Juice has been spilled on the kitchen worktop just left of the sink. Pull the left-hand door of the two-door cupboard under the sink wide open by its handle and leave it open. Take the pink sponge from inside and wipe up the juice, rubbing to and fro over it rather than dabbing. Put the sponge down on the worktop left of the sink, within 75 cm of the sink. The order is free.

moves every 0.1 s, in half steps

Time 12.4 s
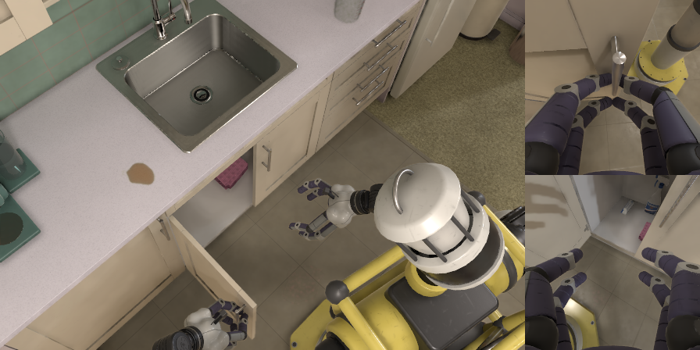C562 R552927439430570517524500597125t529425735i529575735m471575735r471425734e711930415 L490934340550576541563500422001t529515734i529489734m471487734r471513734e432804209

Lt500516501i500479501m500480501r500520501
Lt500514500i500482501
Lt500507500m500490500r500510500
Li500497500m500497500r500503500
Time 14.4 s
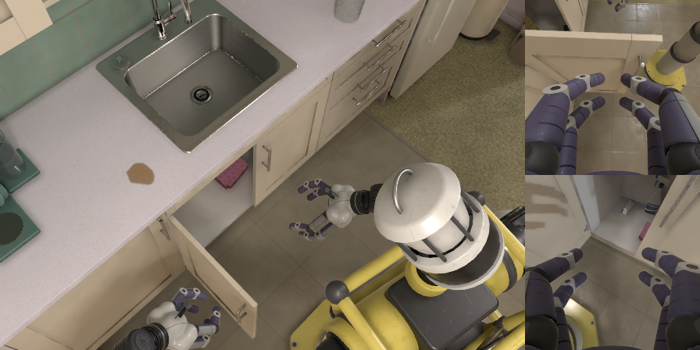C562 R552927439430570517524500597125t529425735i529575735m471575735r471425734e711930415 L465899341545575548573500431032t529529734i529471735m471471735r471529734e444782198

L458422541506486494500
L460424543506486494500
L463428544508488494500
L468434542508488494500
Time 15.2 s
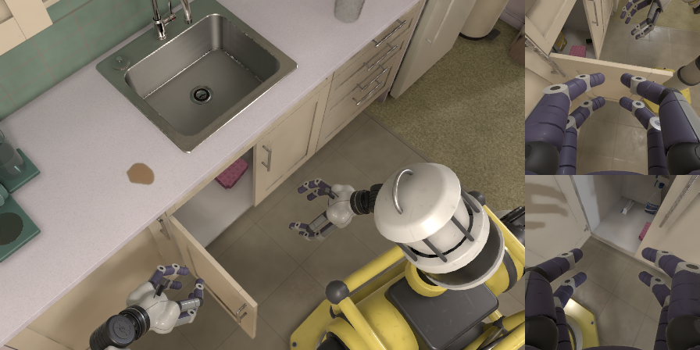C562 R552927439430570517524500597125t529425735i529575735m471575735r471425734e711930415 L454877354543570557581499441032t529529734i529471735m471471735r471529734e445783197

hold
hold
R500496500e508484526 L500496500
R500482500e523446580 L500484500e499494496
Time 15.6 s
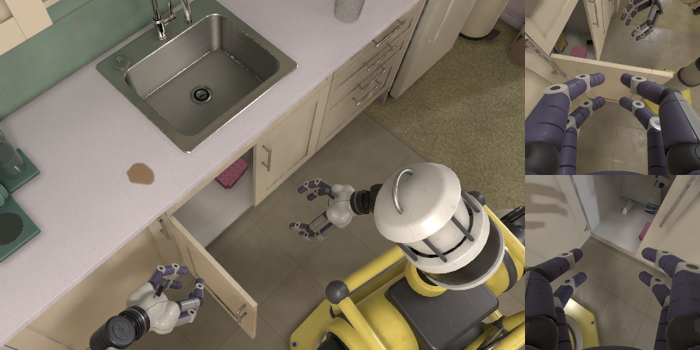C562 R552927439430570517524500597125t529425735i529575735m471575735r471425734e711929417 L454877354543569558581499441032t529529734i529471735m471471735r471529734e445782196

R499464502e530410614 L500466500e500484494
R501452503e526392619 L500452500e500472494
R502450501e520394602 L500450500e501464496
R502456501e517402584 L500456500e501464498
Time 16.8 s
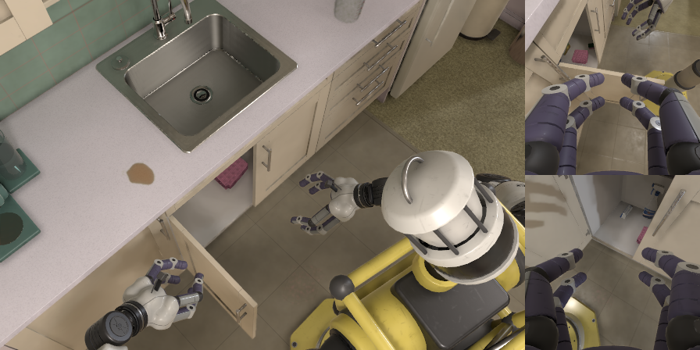C562 R552914440430570517524500597125t529425735i529575735m471575735r471425734e719898447 L455865355542569559581500442035t529530734i529470735m471470735r471530734e445774195

R539492547501502498500 L550512545501494503500t500530500i500470500m500470500r500530500
R550490562499502497500 L564516560501494503500t500534500i500465500m500464500r500536500
R559488575499502497500 L575518570504494501500
R566488584499504497500 L581522577506496500500
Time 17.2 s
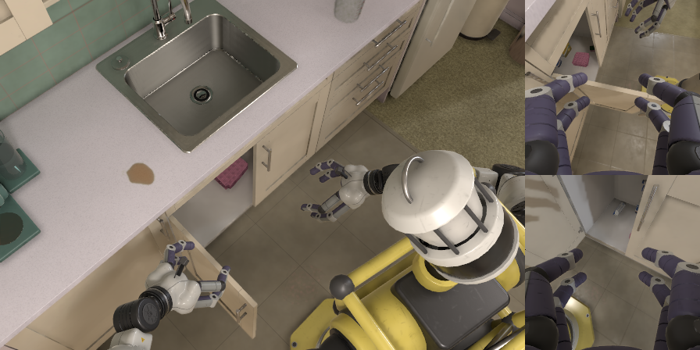C562 R564912454432571518526500597125t529425735i529575735m471575735r471425734e731889452 L469868369539569561584501445112t529569735i529432735m471431735r471569735e438779202

R568486585499504497500 L583524578511498499500
R569488583499504497500 L581524577511500499500i500498500
R570488586501504498500 L583526578514502496500
R570488586501506498500 L583526578518502496500
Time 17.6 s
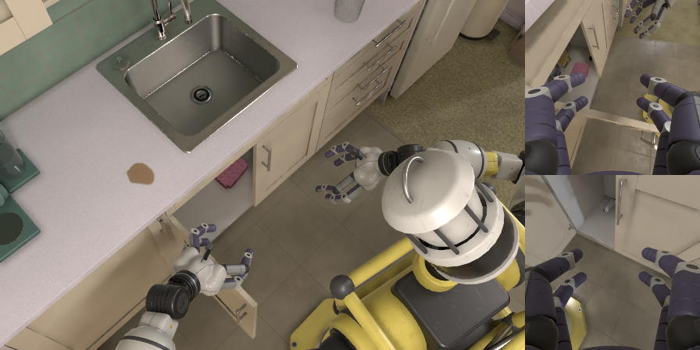C562 R578910471433572520529500596125t529425735i529575735m471575735r471425734e748875457 L485873384540564566584504445116t529571734i529429735m471429735r471571734e429796214

R568486585 L584530576523504493500
R569486583499504496500 L584528574528504493500
R568488585499504496500 L580530568530502492500
R567488582501506498500 L578530561533500490500
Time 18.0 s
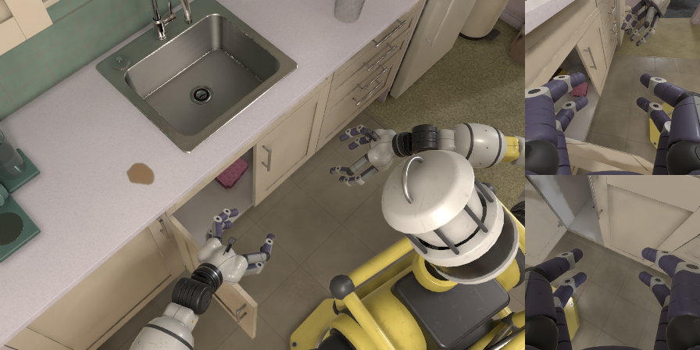C562 R592907488435573521531500595125t529425735i529575735m471575735r471425734e762859459 L502879400544549575583510445116t529571734i529429735m471429735r471571734e425817226

R562488577501504498500 L568528549530498492500
R555490568501504498500 L556524539525496494500
R540492550 L544518532520494496500e519584517
R529496533501504498500 L541518529516494497500
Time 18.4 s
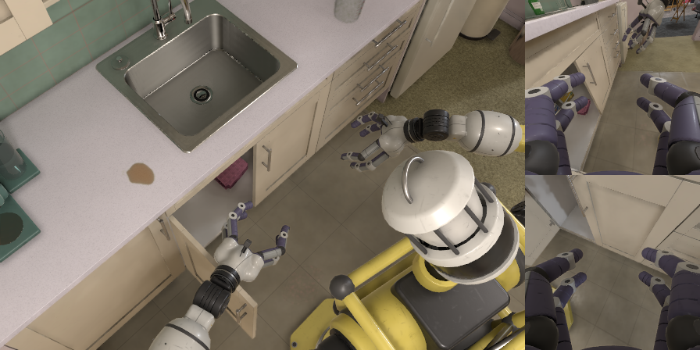C562 R603905500436574522533501594125t529425735i529575735m471575735r471425734e772846458 L514882408544533584585516449116t529571734i529429735m471429735r471571734e427836232

R513498517 L537516528513492498500
L535518527513490500500
L533518528512488502500
R500500500 L532516530509484503500
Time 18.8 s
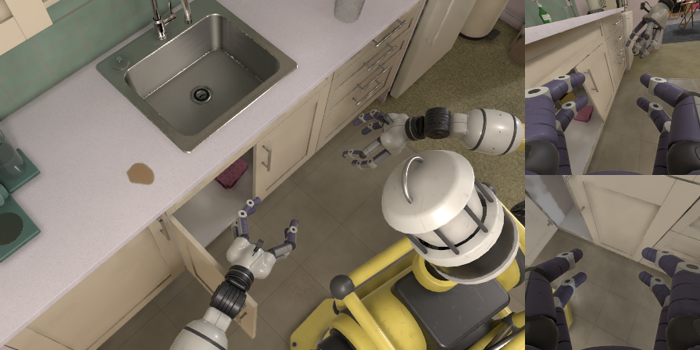C562 R604905502437574523534500594125t529425735i529575735m471575735r471425734e773845458 L521885414539526588587521456116t529571734i529429735m471429735r471571734e437859233

L533518533505480504500e597640506
L533518533502480505500e598628517
L529514531502482507500e599616520
L522510527500484506500e609610517
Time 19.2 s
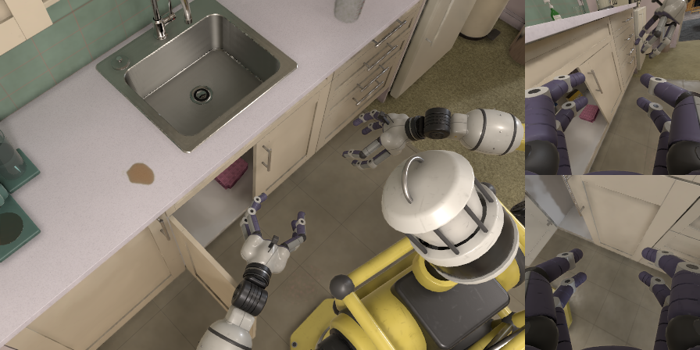C562 R604905502437574523534500594125t529425735i529575735m471575735r471425734e773845458 L526888420528525593591525466116t529571734i529429735m471429735r471571734e455884235

L519510524499484504500e624608515
L517512523497484503500e643606514
L516512520497486503500e651600516
L512508519497488503500e650586518
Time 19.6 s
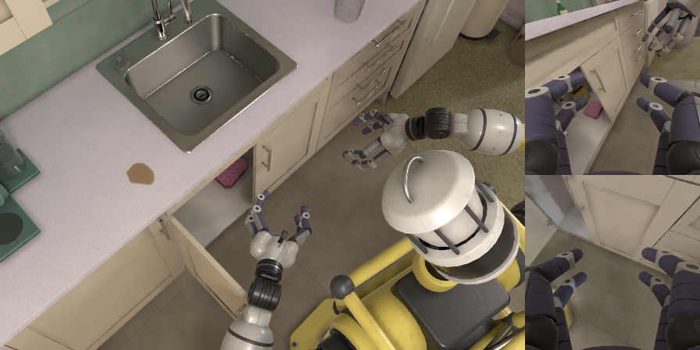C562 R604905502437574523534500594125t529425735i529575735m471575735r471425734e773845458 L529890425518527595593527475116t529571734i529429735m471429735r471571734e480904238

L510510520495488502500e661580524
L510508520495488502500e670568527
L509510518495488502500e674558531
L506512519497490503500e675548533
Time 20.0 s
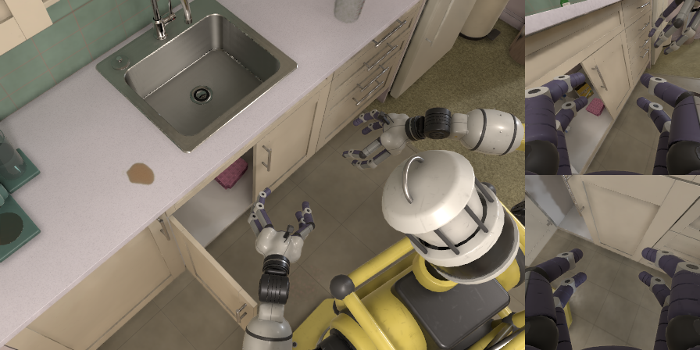C562 R604905502437574523534500594125t529425735i529575735m471575735r471425734e773845458 L530892429511530595594528480116t529571734i529429735m471429735r471571734e511917243

L506510519497490503500e679538539
L505510521497490501500e681526546
L504510520496490501500e676512548
L501510522496490501500e671500555
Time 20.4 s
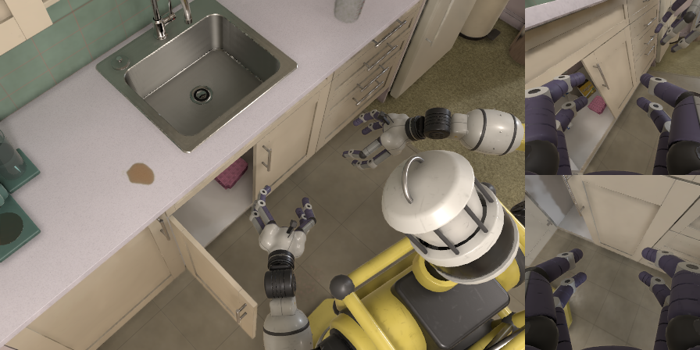C562 R604905502437574523534500594125t529425735i529575735m471575735r471425734e773845458 L531895433506532595595529484116t529571734i529429735m471429735r471571734e544923251

L504510520496490501500e672490560
L499516527496490501500e664482570
L492520535496490501500e651474578
L487522542496492499500e641466589
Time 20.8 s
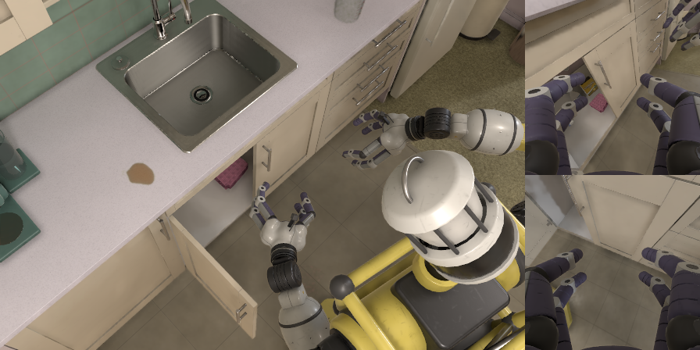C562 R604905502437574523534500594125t529425735i529575735m471575735r471425734e773845458 L530898439501534594595529489116t529571734i529429735m471429735r471571734e574920263

L480528546497494497500
L467536558499496496500e455516539
L458538555502500494500e390534513
R498500499 L463530540504502495500e401528504
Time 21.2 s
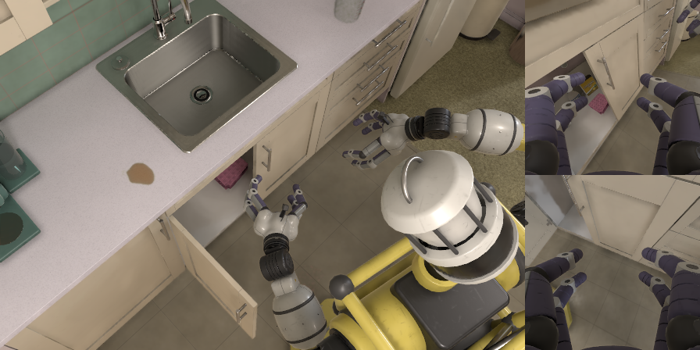C562 R604905502437574523534500594125t529425735i529575735m471575735r471425734e773845458 L523905450502534594596525489116t529571734i529429735m471429735r471571734e572921273

L478514522503502497500e444514502
R500500500 L489506509e477504500
Le494500498
hold
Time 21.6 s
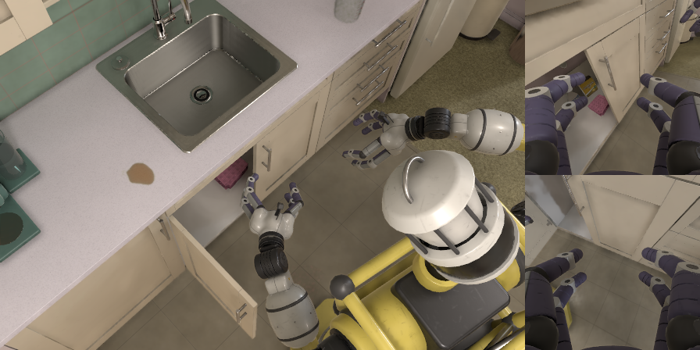C562 R604905502437574523534500594125t529425735i529575735m471575735r471425734e772845458 L521906452503533594596524489116t529571734i529429735m471429735r471571734e565923273

hold
L503508503499500502500
L506516506501500504500
L507526509499498508500
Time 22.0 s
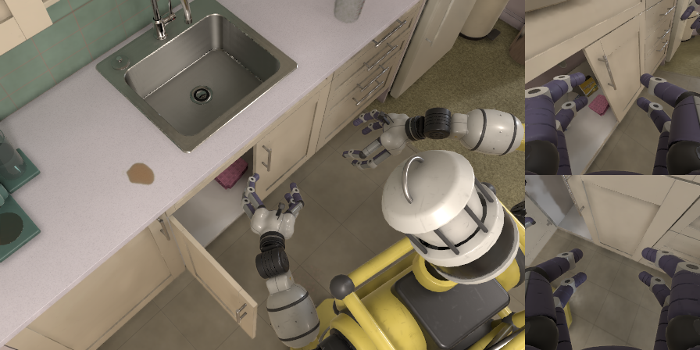C562 R604905502437574523534500594125t529425735i529575735m471575735r471425734e773845458 L522908453502533594596526489116t529571734i529429735m471429735r471571734e565923273

L510530508499498508500e524496498
L510526508497498508500e523494500
L507520505498498506500e517496500
L503508503e507498498
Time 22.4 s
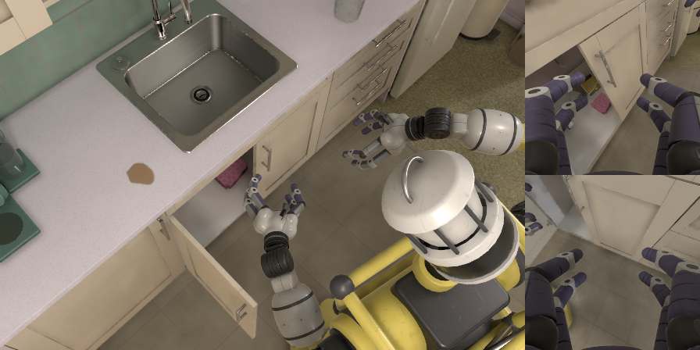C562 R604905502437574523534500594125t529425735i529575735m471575735r471425734e773845458 L523913454499534594594531490116t529571734i529429735m471429735r471571734e569922273

Le504500499
hold
hold
L500500500
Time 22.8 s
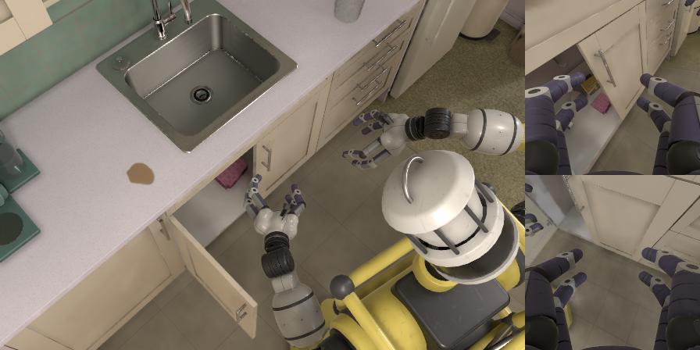C562 R604905502437574523534500594125t529425735i529575735m471575735r471425734e773845458 L523914454499534594595531490116t529571734i529429735m471429735r471571734e569922272

R500504500 L500504500e487508495
R500512500e498514499 L500512500e474516491
R498520499e498524499 L500520500e472526490
R500528500e500530500 L500528500e483532494
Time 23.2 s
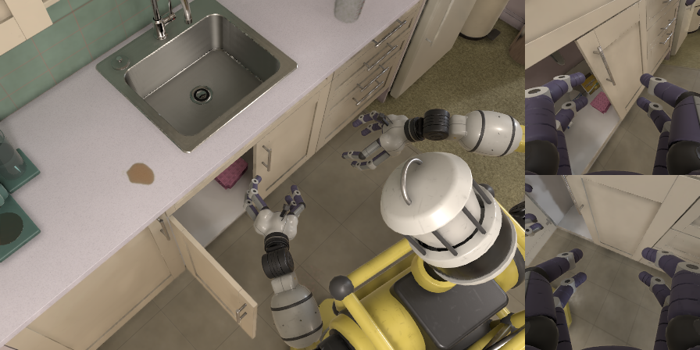C562 R604908502437574523534500594125t529425735i529575735m471575735r471425734e772847458 L523916454498534594595531490116t529571734i529429735m471429735r471571734e566925271

R501536498e500538500 L500536500e492538497
R500542500e500542500 L500542500e497542497
R500550500e500548500 L500548500e499544497
R500556500e499550497 L500556500e499544496
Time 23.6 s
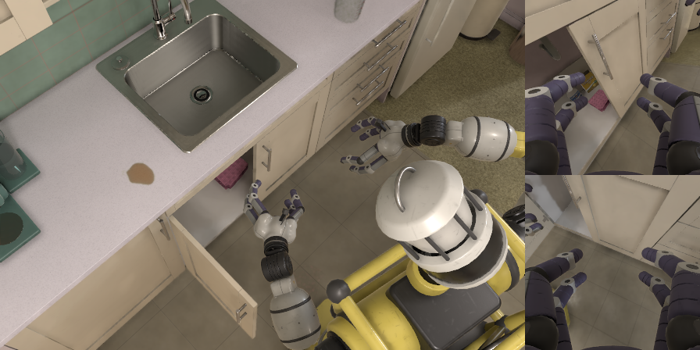C562 R604916502437574523534500594125t529425735i529575735m471575735r471425734e772856458 L523925454499534594595531490116t529571734i529429735m471429735r471571734e565933271

R500552500e501548498 L502552501e499542496
R500546500e500546500 L501548498e499542497
R500540500e499542502 L501542498e500542500
R500542500e499542502 L500542500e502542501
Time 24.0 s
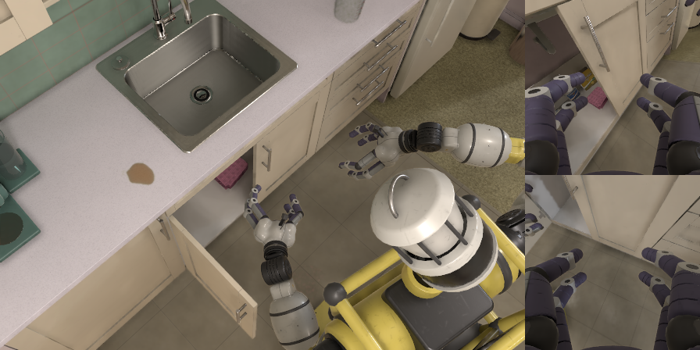C562 R604927502437574523534500594125t529425735i529575735m471575735r471425734e772865458 L523936454499534594595531490116t529571734i529429735m471429735r471571734e565942270

R500546500e499544502 L500546500e502542501
R500542500e499544502 L500542500e502542501
R500544500e499544502 L501544498e502544501
R500546500e499546502 L500546500e502544501
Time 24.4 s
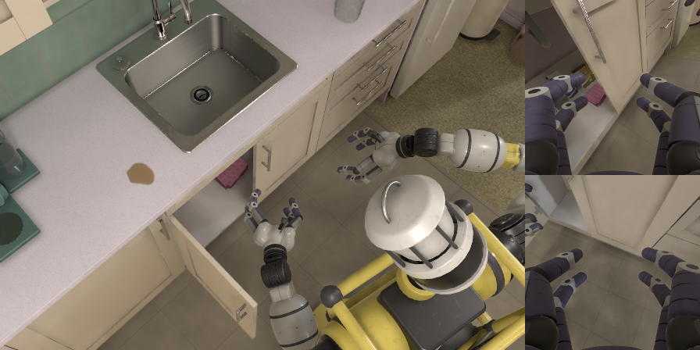C562 R604936502437574523534500594125t529425735i529575735m471575735r471425734e772874458 L524945454499534594595531490116t529571734i529429735m471429735r471571734e565951270

R500546500e499546502 L500546500e504544501
R500544500e499544502 L500546500e502542501
R500544500e499544502 L500546500e504542501
R501546498e499544502 L500546500498500499500e503544503
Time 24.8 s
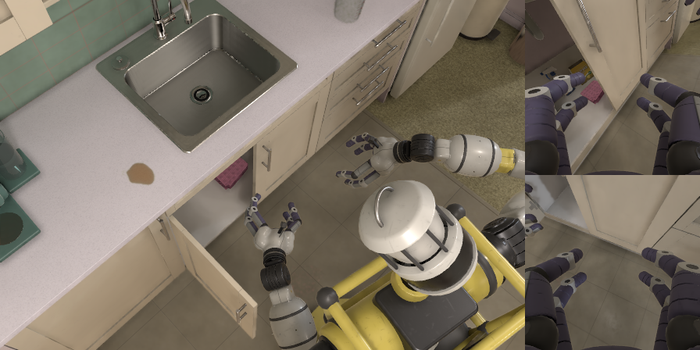C562 R604945502437574523534500594125t529425735i529575735m471575735r471425734e773884458 L524954454499534594595531490116t529571734i529429735m471429735r471571734e566960270

R501546498e499544502 L500544500e501544503
R500544500498500499500e499544504 L500542500e504542501
R500544500e499544504 L500542500e504542499
R500544500e499542504 L500542500e504542499
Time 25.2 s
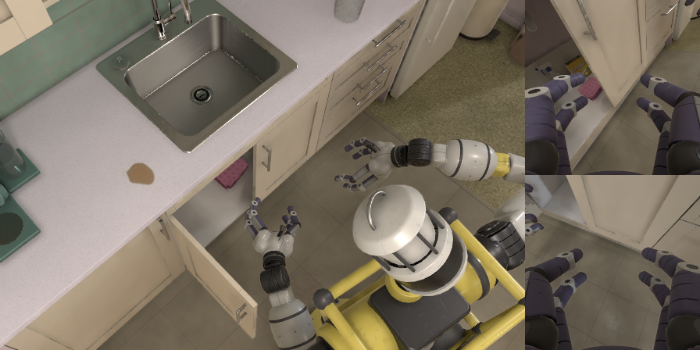C562 R604955501437575522534501594125t529425735i529575735m471575735r471425734e772893459 L524964454499535594595531490116t529571734i529429735m471429735r471571734e566969271

R500544500e501542503 L500544500e504542499
R499544502e501542503 L502544501e504540499
R500542500e501542503 L500542500e504540499
R500544500e501542503 L500546500e504540499
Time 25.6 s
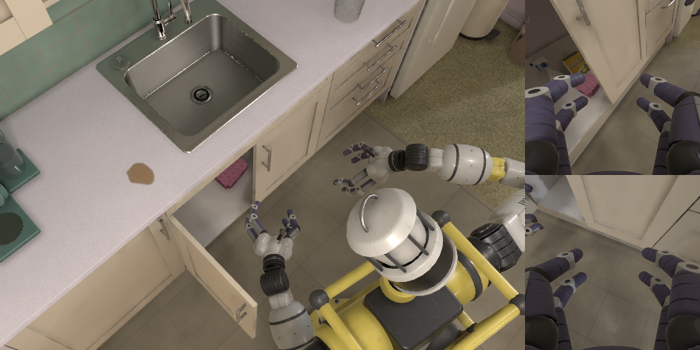C562 R604964502437575522534501594125t529425735i529575735m471575735r471425734e773901459 L524972454499535594595531490116t529571734i529429735m471429735r471571734e567977271

R501544498e501542503 L500544500e504542499
R500544500e501542504 L500544500e504542499
R500542500e501540504 L500540500e504540501
R500540500e501540504 L500540500e504540501
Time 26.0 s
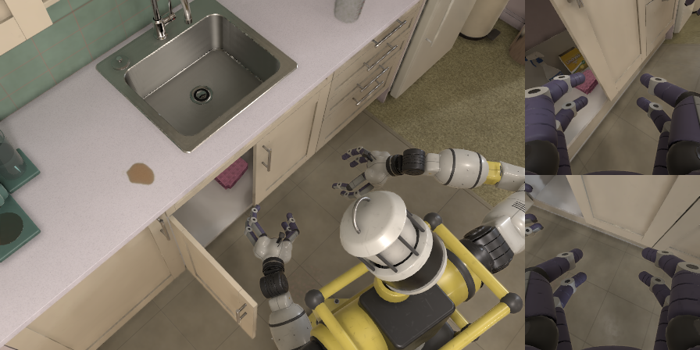C562 R604972502437575522534501594125t529425735i529575735m471575735r471425734e773910460 L524980454499535594595531490116t529571734i529429735m471429735r471571734e568985271

R500544500e501542503 L500544500e504540499
R500546500e501542504 L500544500e504540499
R500542500e501540504 L499540502e504540499
R500538500e501538504 L499538502e504540501
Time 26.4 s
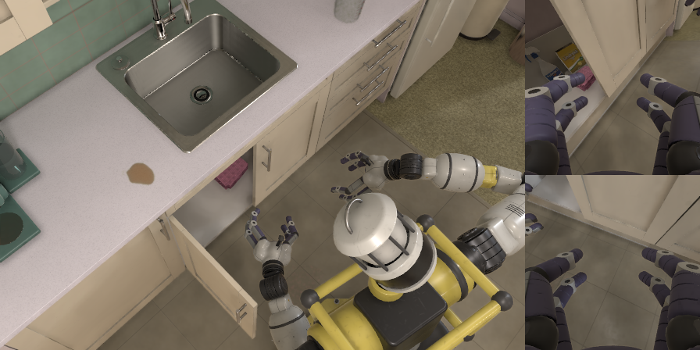C562 R604980501437575522534501594125t529425735i529575735m471575735r471425734e773918461 L524989454499535594595531490116t529571734i529429735m471429735r471571734e568994271

R499534502e501538504 L500536500e506538502
R499530502502500501500e502534507 L500532500e508538503
R500522500e502528505 L499522502e507532505
R499512502e501518503 L499510502502500501500e505520504
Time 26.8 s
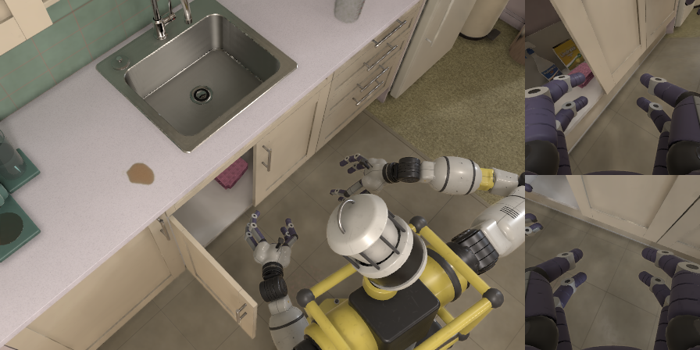C562 R604987502437574523534500594125t529425735i529575735m471575735r471425734e773925462 L523996454499535594595531490116t529571734i529429735m471429735r471571734e570999272

L499500502e502508501
Le503500499
hold
hold
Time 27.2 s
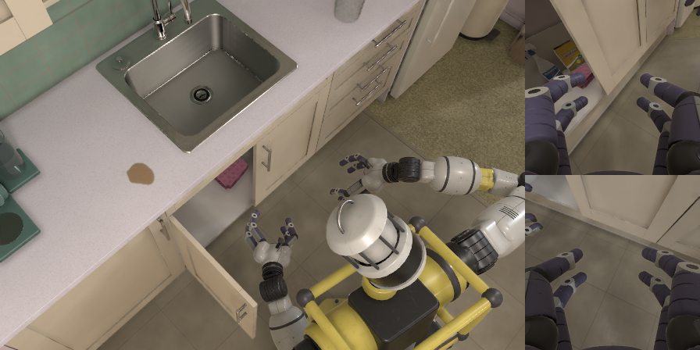C562 R604987502437574523534500594125t529425735i529575735m471575735r471425734e773926462 L523995455499534594595531490116t529571734i529429735m471429735r471571734e570999272

hold
L487510506505496498500
L471520515510492497500
L454534524515488499500
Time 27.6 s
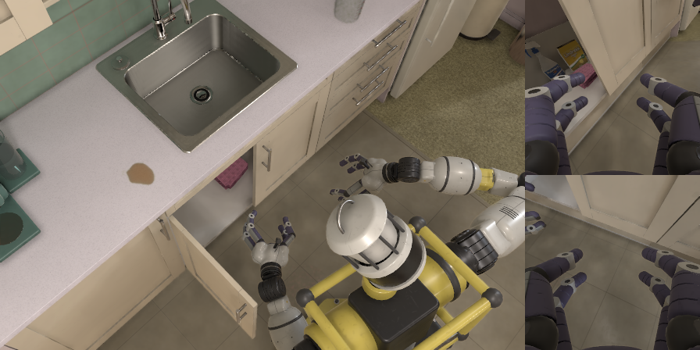C562 R604987502437574523534500594125t529425735i529575735m471575735r471425734e773926462 L520998457496530595595530495116t529571734i529429735m471429735r471571734e569999272

L441538530518486502500
L431540533518484504500
L427538534514482507500
L426532536511482510500
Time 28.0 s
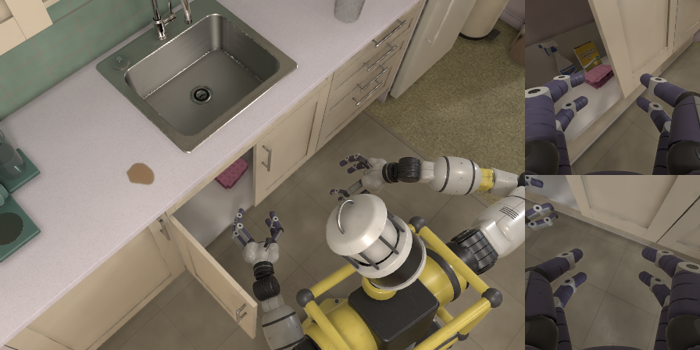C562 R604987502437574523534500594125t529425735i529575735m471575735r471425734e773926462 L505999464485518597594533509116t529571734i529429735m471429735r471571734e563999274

L426530536507482511500
L426524538502484511500
R500500500 L422522541499484510500
L424514548495488509500
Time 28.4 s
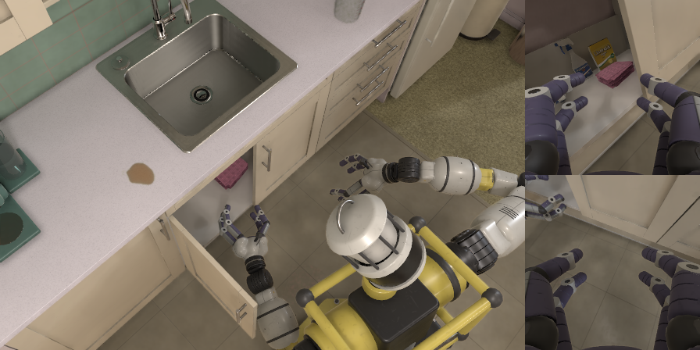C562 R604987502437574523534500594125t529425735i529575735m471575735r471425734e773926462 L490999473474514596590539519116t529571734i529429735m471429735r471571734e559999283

L428512549490490505500e512498589
L430506556487492500500e513494604
L437504561485496495500e510490611
L440498570483500488500e496486621
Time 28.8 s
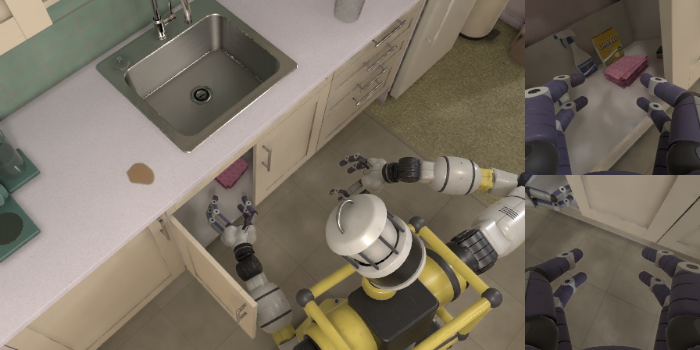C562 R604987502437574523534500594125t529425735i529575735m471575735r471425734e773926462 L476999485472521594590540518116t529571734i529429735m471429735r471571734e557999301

L448496575482504483500e483482623
L457492580482506479500e469478627
L467490584479508476500e442478619
L477486590478512473500e404478606
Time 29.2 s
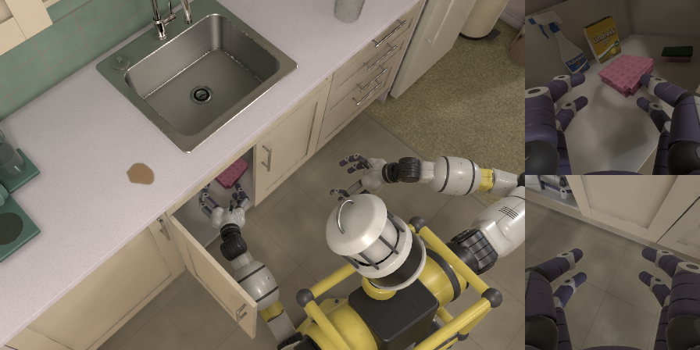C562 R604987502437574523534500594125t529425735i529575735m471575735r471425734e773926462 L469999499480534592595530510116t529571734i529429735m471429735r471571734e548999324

L486484590478514473500e373476591
L497486588477514475500e358470580
L510488586478516478500e354460574
L522488582479518480500e371450572
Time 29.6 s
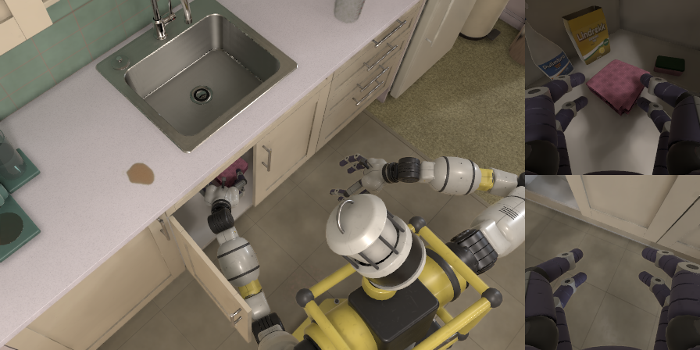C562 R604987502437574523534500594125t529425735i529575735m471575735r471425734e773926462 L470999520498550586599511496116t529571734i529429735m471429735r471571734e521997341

L533490577482522483500e399442577
L500504500501500498500
R500498500
R500496500 L501498504
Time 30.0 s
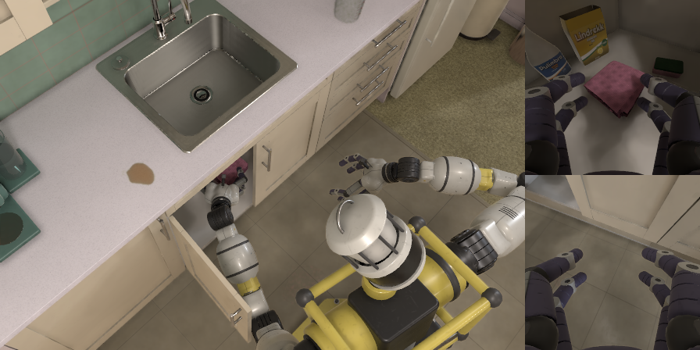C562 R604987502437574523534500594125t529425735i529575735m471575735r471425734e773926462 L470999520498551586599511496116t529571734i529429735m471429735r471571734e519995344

hold
R500502500 L499502497
L501502498502500501500
L504500495505498498500
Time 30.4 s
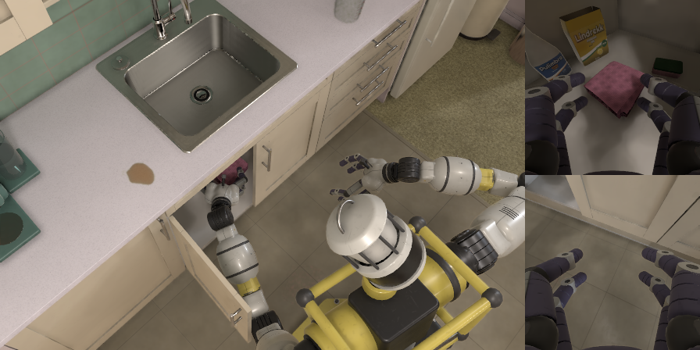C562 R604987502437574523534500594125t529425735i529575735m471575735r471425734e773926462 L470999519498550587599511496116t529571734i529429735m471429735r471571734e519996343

L506500489509494493500
R500500500 L510496484513490486500
L508496482519488481500
L506496483522488480500e547516470
